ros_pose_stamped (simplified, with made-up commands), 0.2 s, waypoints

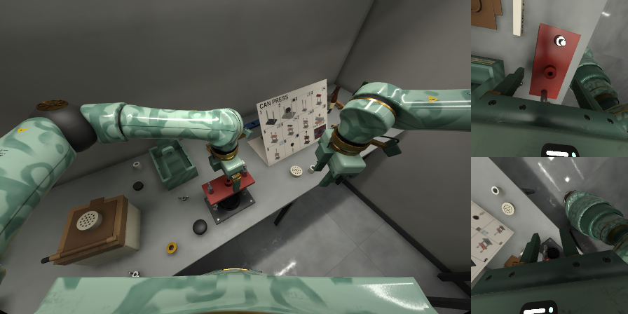R 360 -237 1049, -1 0 -100, -100 1 1, 39. L 400 25 981, 1 -1 -100, -86 -51 0, 96. Base. Head 0 52. Camera 122 0 1428, 62 0 -78, 0 -100 0
right_pose: {position: {x: 0.3596, y: -0.2375, z: 1.0485}, orientation: {x: 0.704, y: -0.710, z: -0.003, w: 0.003}}
right_gripper: {position: 0.0391}
left_pose: {position: {x: 0.3999, y: 0.0255, z: 0.9809}, orientation: {x: 0.870, y: -0.493, z: 0.007, w: 0.002}}
left_gripper: {position: 0.0956}
base: {forward: 0.0000, left: 0.0000, turn_left: 0.000}
head: {pan: 0.000, tilt: 0.899}

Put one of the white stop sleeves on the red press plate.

right_pose: {position: {x: 0.3596, y: -0.2373, z: 1.0486}, orientation: {x: 0.704, y: -0.710, z: -0.003, w: 0.003}}
left_pose: {position: {x: 0.3993, y: 0.0253, z: 1.0145}, orientation: {x: 0.870, y: -0.493, z: 0.006, w: 0.002}}
base: {forward: -0.0001, left: -0.0001, turn_left: 0.000}
